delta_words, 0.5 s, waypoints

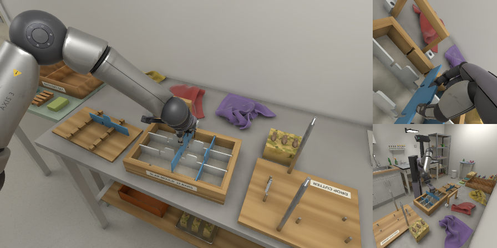R -15 537 516, -1 100 -5, 38 5 93, 20, tips 13 15 105, 13 59 106, 5 38 53, -9 36 48. Base. Camera 651, -1 68 73, 100 2 0

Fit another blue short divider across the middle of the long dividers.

R down 7 tipaway 3 tipright 1 close 14t501511498i501488497m500500500r500500500 B500500500
